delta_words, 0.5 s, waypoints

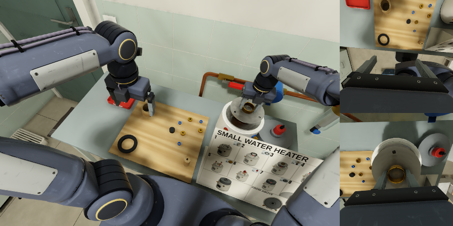R 340 584 429, 0 100 0, 96 0 -28, 50. L -113 429 317, 0 100 0, 94 0 -34, 110. Base. Head 20 56. Camera 811, 0 83 56, 100 0 0

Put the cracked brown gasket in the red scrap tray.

R right 16 up 108 near 10 close 13 L right 156 down 31 away 37 ccw 1 B500500500 E499500
